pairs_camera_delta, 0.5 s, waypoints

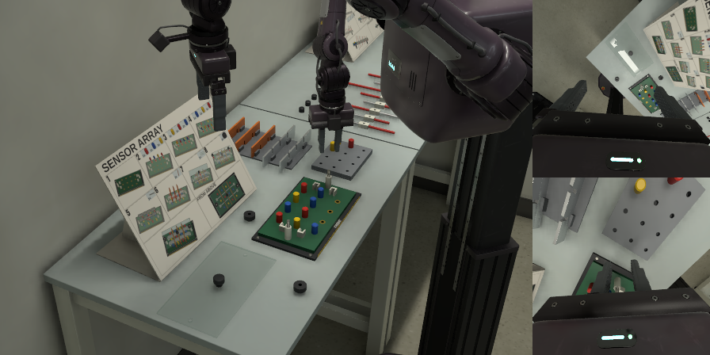R 169 -81 1933, 0 83 56, 99 -8 13, 30. L -99 -126 1303, 0 83 56, -30 -54 79, 110. Base. Camera 1967, 0 -83 -56

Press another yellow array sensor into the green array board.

R: position x=+21 y=-47 z=+98 rotation rx=-0.1 ry=-12.3 rz=-8.3 | L: position x=+0 y=+0 z=+0 | base forward=+0 left=+0 turn_left=+0.0
